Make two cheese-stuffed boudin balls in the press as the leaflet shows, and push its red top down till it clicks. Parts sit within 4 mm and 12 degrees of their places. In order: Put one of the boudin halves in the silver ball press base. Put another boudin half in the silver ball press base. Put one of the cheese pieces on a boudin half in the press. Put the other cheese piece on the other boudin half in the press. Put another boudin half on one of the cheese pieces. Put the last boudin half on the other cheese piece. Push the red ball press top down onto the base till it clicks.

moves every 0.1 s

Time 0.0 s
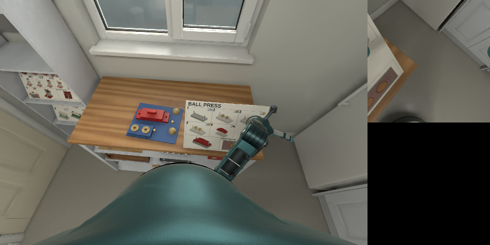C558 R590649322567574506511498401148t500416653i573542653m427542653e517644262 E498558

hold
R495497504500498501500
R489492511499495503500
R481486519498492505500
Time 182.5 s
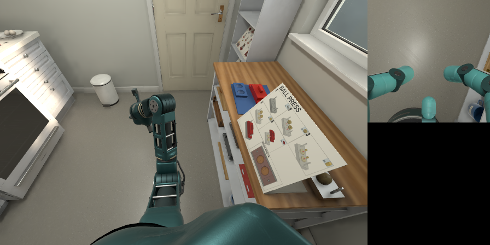C549 R459628363487588545599516497042t500471652i526515652m475514652e487630290 E455549

B565494417
B565494417
B565494419
B565495420
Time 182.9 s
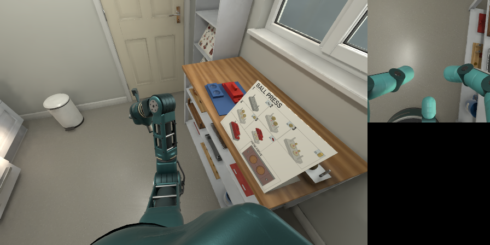C549 R459628363487588545599516497042t500471652i526515652m475514652e488630290 E455549

B564495420
B563494420
B561495422
B560495427
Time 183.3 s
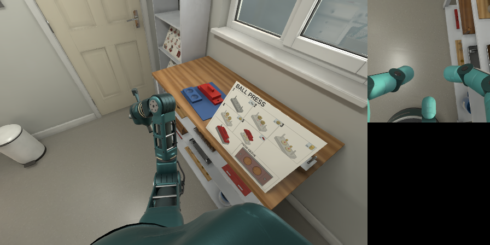C549 R459628363487588545599516497042t500471652i526515652m475514652e488630291 E455549

B558495429
B555496433
B552496437
B549496440
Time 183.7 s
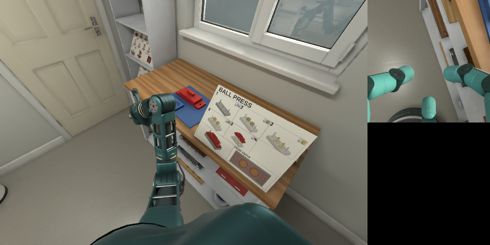C549 R459628363487588545599516497042t500471652i526515652m475514652e487630291 E455549

B545497445
B542497452
B538498456
B534498462
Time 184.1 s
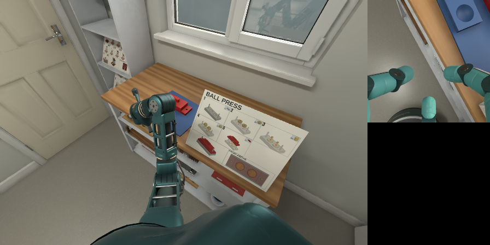C549 R459628363487588545599516497042t500471652i526515652m475514652e487630293 E455549

R500500499 B530498467
R500499499 B526499472
B521499479
B517499484
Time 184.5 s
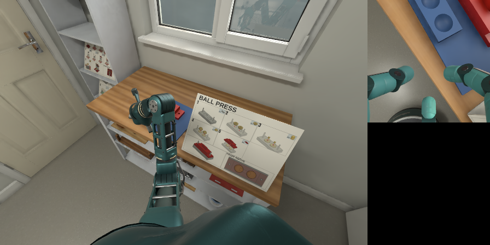C549 R459628362487588545599516497042t500471652i526515652m475514652e487630292 E455549

R499499499 B512499488
B507500494
hold
hold
